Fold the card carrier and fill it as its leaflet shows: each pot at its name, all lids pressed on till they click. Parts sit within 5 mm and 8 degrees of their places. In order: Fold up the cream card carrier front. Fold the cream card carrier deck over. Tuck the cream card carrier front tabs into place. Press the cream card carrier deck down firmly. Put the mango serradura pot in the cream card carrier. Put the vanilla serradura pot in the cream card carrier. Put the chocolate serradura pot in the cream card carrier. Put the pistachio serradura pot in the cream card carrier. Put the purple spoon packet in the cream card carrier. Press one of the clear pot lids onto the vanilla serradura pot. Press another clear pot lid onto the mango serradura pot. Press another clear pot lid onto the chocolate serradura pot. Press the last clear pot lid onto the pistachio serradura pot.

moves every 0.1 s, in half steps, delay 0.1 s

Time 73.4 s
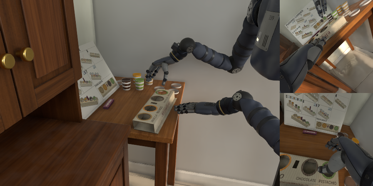C524 R518596508473592471420495560070t515504625i521589626m504589626r487590621l473591609e621587530 L557625451475595520580531449031t555396574i527356597m504345600r482355597l460377585e605594347

R493480507487522502500 L473478404496480501500e508470434
R495486506491516501500 L472482403497482502500e507464432
R497494502496508501500 L474486402498484501500e505458426
L475490401498486501500e500450422
R500500500 L474494399498486501500e497440422
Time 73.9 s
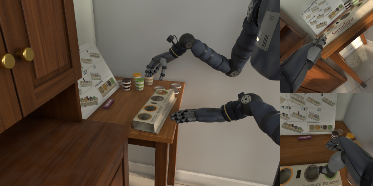C524 R517592509467588467430500571070t515504625i521589626m504589626r487590621l473591609e619589527 L550619424472595514587531461031t555396574i527356597m504345600r482355597l460377585e606583327

L472498400497486499500
L474502406499488498500
L478504415500490500500
L484502431498492501500
L489502452498494501500
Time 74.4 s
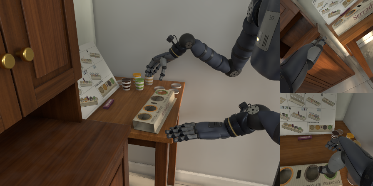C524 R516592509467588467430500571070t515504625i521589626m504589626r487590621l473591609e619589527 L543619399471595510591531471031t555396574i527356597m504345600r482355597l460377585e605565310

L493502476
hold
L500500500
hold
hold
hold
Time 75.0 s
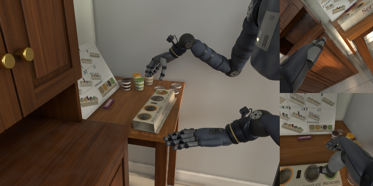C524 R517592509467588467430500571070t515504625i521589626m504589626r487590621l473591609e619589527 L542619394470595509591531472031t555396574i527356597m504345600r482355597l460377585e604563308

L502500499
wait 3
Rt500499500i501501500
Rt500496500i501505500m500503500r500493499l500499500
Rt500490500i502511500m501509500r501469490l502482502
Rt500486499i502513499m501514500r502452466l506456489
Rt500488498i502508499m502514499r502460450l507449464
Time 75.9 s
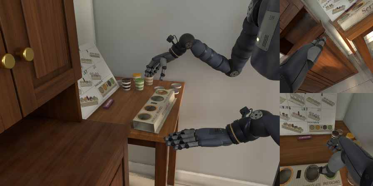C524 R517592510467588467430500571084t515497625i522598626m505595626r488570616l474580611e619589527 L542619394470595509591531472031t555396574i527356597m504345600r482355597l460377585e604563308

Ri501506499r501482459l503469454
Rr501496480l500493465
Rm500501500r501500496l499502483
Rr501500498l500501493
Rr500500496l501500496
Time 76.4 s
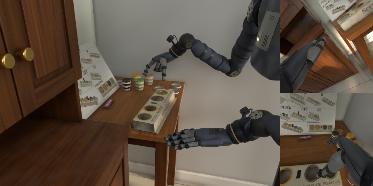C524 R517592509467588467430500571096t515488623i524606624m506606625r490540570l478539562e619589527 L542619394470595509591531472031t555396574i527356597m504345600r482355597l460377585e604563308

hold
hold
hold
hold
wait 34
R495500521500504500500t500512501i500491501m500493500
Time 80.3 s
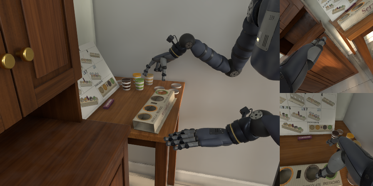C524 R517592509467588467430500571096t515488623i524606624m506606625r490540566l479539560e619589527 L542619394470595509591531472031t555396574i527356597m504345600r482355597l460377585e604563308

R486500543500506500500t500517501i500485501m500487500e498490518
R477500569500510500500t500515501i500486500m500487500e495484525
R472500590498514501500i500495500m500488500e493484525
R470500601499516503500i500496500m500495500e488484525
R468500605501516502500t500503500m500499500
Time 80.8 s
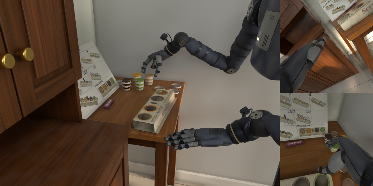C524 R511592529463588470437500578071t515505624i523591625m506590625r490540566l479539560e617585533 L542619394470595509591531472031t555396574i527356597m504345600r482355597l460377585e604563308

R468500605500516500500t500507500i500495500m500499500r500500499l500500499
R468502605500516500500t500500501i500499500m500498500r500501500l501500500 L500500500
R468510605501516502500t500498500l500500501
R467518603501516502500l500500501
R470524598501516502500
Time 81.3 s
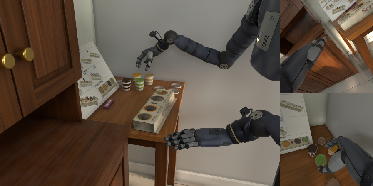C524 R502594558459588475449500586067t515506624i523588625m506588625r490541566l479539560e610580538 L542619394470595509591531472031t555396574i527356597m504345600r482355597l460377585e604563308

R472528590501514502500
R478526571501510502500r500499500
R484520550500508500500
R491510526502506499500
R497504507
